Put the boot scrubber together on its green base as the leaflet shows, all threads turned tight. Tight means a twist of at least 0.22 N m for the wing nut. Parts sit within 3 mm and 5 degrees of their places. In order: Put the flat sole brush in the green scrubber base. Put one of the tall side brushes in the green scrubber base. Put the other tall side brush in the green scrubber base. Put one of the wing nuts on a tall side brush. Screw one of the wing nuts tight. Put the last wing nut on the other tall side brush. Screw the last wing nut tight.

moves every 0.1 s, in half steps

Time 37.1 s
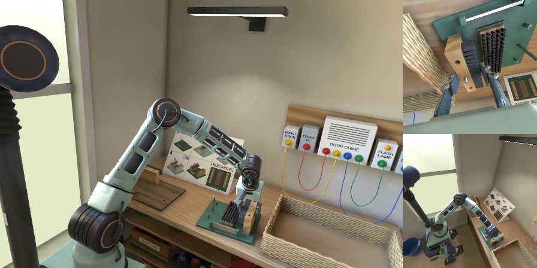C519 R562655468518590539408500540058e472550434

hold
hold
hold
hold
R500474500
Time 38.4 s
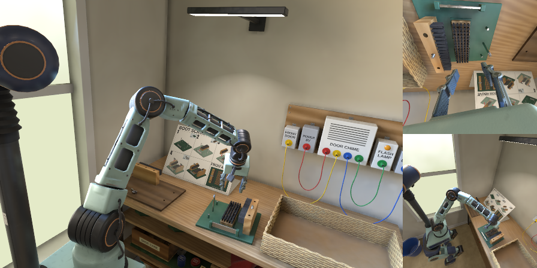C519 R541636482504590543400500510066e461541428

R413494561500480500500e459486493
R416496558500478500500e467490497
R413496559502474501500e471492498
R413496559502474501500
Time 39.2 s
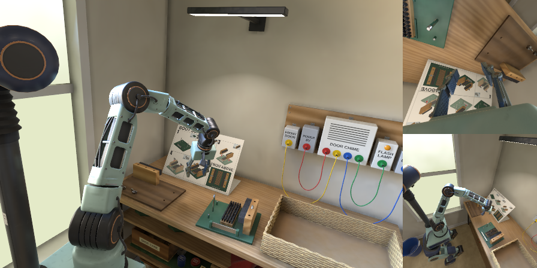C519 R503634508488590542404500472066e448538427

R416498558500472500500e478508518
R413498559500472500500e475510521
R413496559502474501500e481510521
R416496558502474501500e484512523
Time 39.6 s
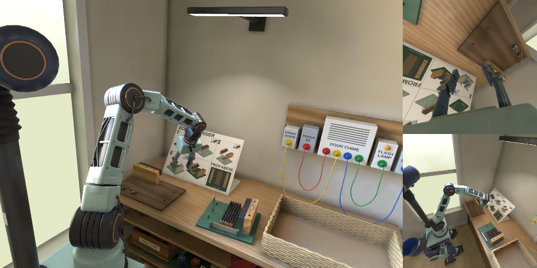C519 R484634521480590538412500453066e443540431

R416496558502472501500e485516526
R416496558502474501500
R417498557502476501500
R413498559500476500500
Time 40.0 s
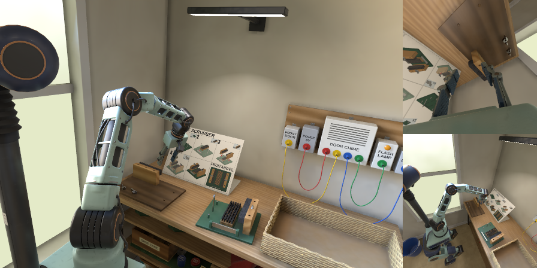C519 R465633533472590533423500436066e440544437

R416500558500478500500
R416506558502478501500
R418514555502474501500e484540543
R433524546502468501500
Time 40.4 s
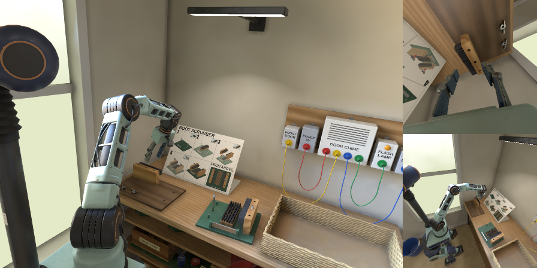C519 R446635545466590527437500423066e436551446

R450534534502468501500
R475536519502478501500
R491532505502490501500
R500518500
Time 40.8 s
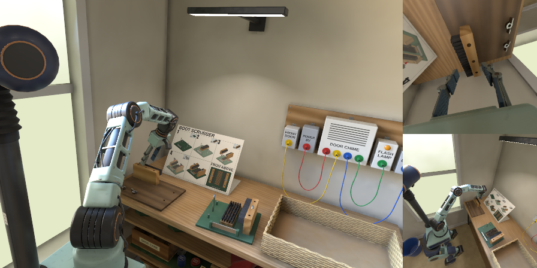C519 R441642549463590522448500415066e437558453

hold
hold
hold
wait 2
R500514500
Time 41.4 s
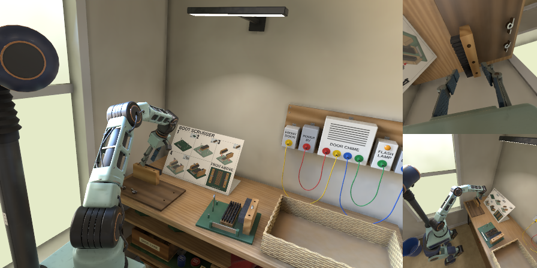C519 R441643549462590523448500415067e437558453

R498526499
R498532499
R501528498
R503528500
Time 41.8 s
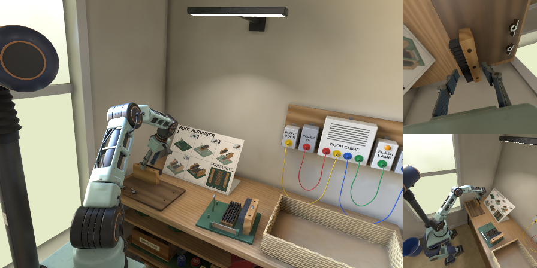C519 R441649548462590523448500415066e437560454

R500528500
R498528499
R500526500
hold
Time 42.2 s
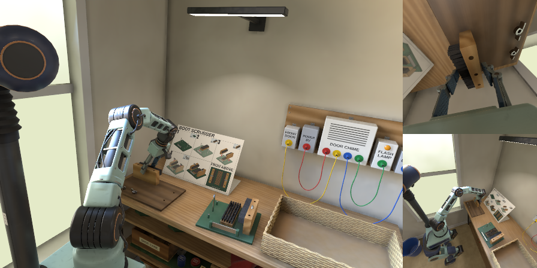C519 R441655548462590523448500415067e438562455

R500504500
hold
hold
R500498500500500500476
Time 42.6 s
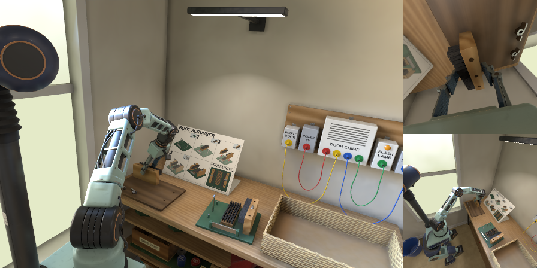C519 R441655548462590523448500415066e438562455

hold
R502500501
hold
hold
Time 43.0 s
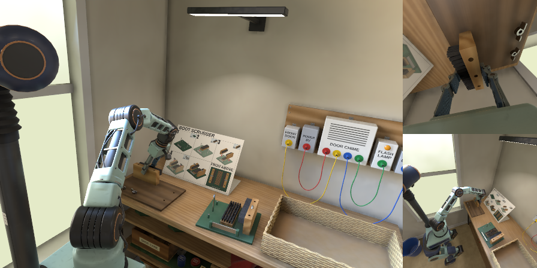C519 R441655548462590523448500415053e438562455

hold
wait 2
R503474500500508500500e487486487
R509448495501518498500
R527430475501532498500
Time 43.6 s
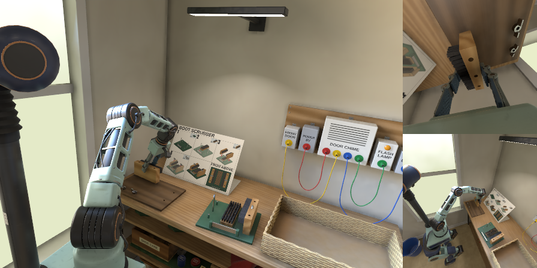C519 R442650548464590525442500418053e436559453

R553432458500544500500
R571442446499542502500
R578454440499536502500
R578468437499528502500e504462452
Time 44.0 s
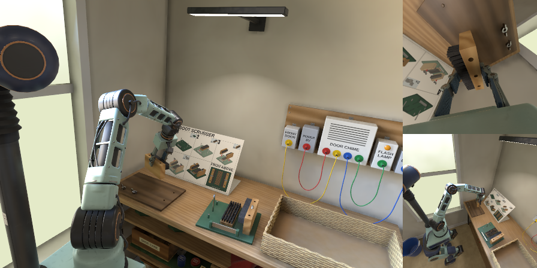C519 R456637537473589536420500440053e436545439

R582474438498528499500
R582478438498528499500
R585478435498530499500
R583480433500532500500
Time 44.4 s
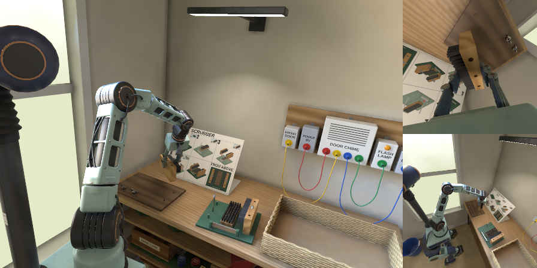C519 R475632524482590541409500459053e438538429

R585478435498534499500
R585478435497534500500
R584480436498534499500e504484470
R584480436500534500500e502486471
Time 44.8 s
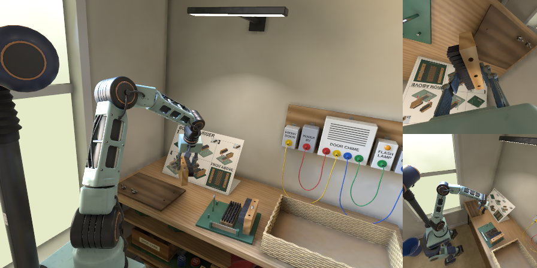C519 R494628509493590544401500484053e440533420

R581480436500534500500e507490472
R585480435498530499500e510492477
R585482435498528499500
R586488436500530500500
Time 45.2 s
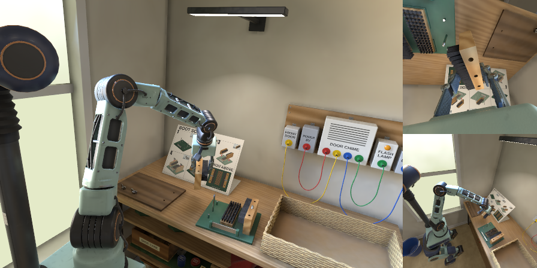C519 R512624495504590544400500508053e443531415

R584496436500534500500
R568510446498538499500
R548524462498540499500
R525532481498528499500
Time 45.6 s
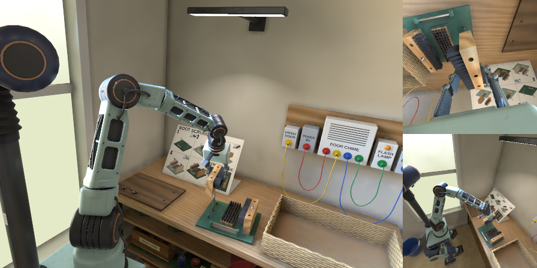C519 R527626483516590541406500535053e444531415

R509530495500514500500e496508518
R500518500500504500500e496504512
hold
hold
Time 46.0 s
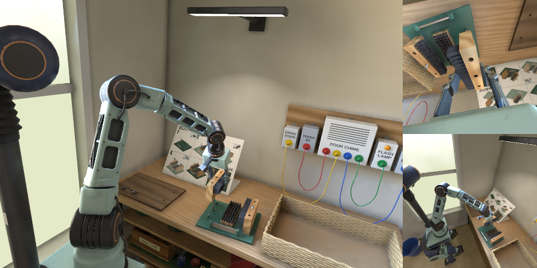C519 R529630483518590540409501541053e444532418

hold
hold
R500502500
R500506500501500498500
R501508498
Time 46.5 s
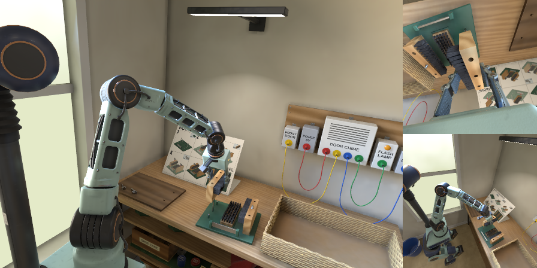C519 R529631483519590540409501541053e444532418

R500508500
R500510500
R500512500
R501510498
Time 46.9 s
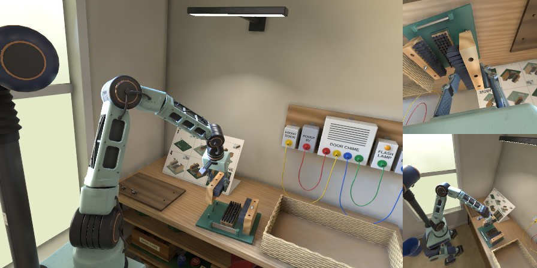C519 R529634483519590540409501541053e445533419

R501510498
R500508500
R500504500
hold
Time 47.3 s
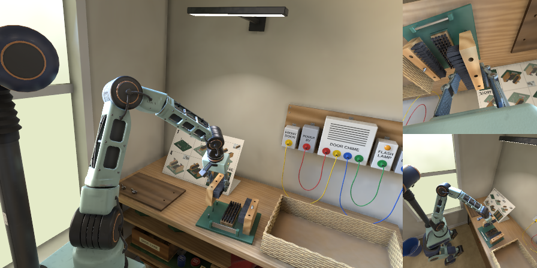C519 R529635483519590540409501540053e445533419

hold
R501520498
R501542498
R500554500
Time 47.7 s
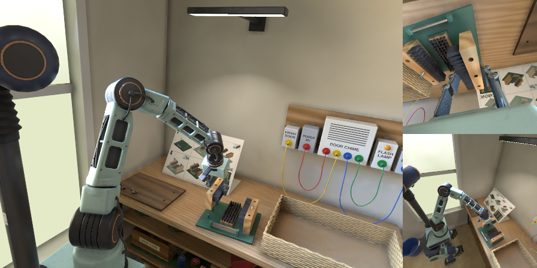C519 R529642483519590540409501540053e447534421

R501552498
R501544498
R501532498
R501524498e506510515
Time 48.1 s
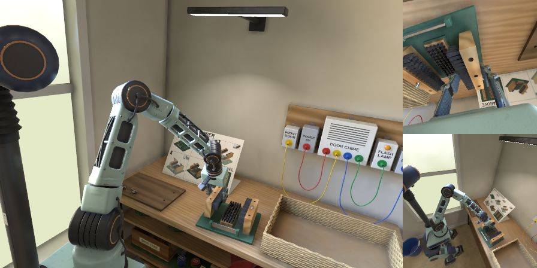C519 R529651483519590540408501540053e450537425

R501522498
R501522498
R501520498
R501512498
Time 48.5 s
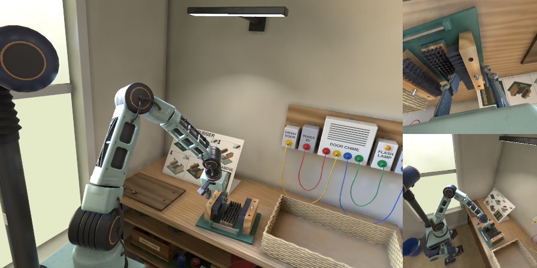C519 R529655483519590540408501540053e451538428

hold
hold
R500498500
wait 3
R500500500500500500513
hold
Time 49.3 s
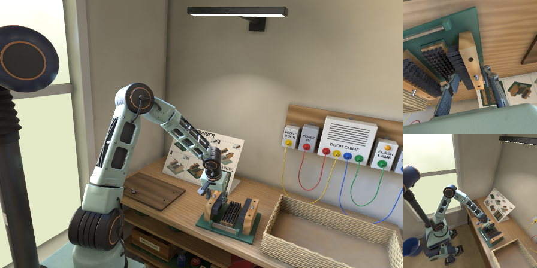C519 R529655483519590540408501540056e452538428

hold
hold
hold
hold
R500474500500500500488
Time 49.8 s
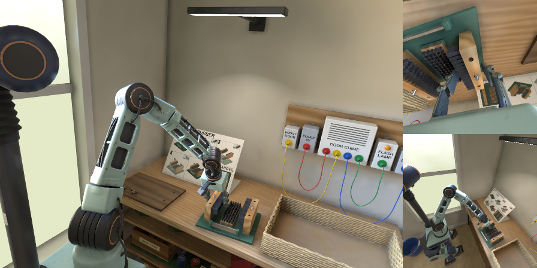C519 R529655483519590540408501540066e452538428

R499446502
R488430503496504502500
R471432508491506505500
R440454518487508507500e444492494
